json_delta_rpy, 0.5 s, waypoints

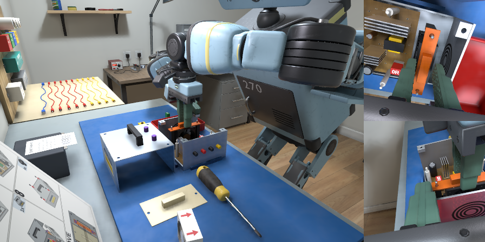R 405 9 106, 0 94 -35, 100 0 1, 0. L 465 43 92, 0 0 -100, 1 -100 0, 24. Base. Camera 768 583 365, -44 -80 -40, -88 48 -1

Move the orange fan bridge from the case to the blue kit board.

{"right": {"position": {"x": -0.2, "y": -0.5, "z": -7.8}, "rotation": {"roll": -1.3, "pitch": 0.4, "yaw": 0.1}}, "left": {"position": {"x": 0.3, "y": 0.6, "z": -3.1}, "rotation": {"roll": 0.0, "pitch": -0.1, "yaw": 0.0}, "grip": 0.00}, "base": {"forward": -0.1, "left": 0.4, "turn_left": 0.0}}
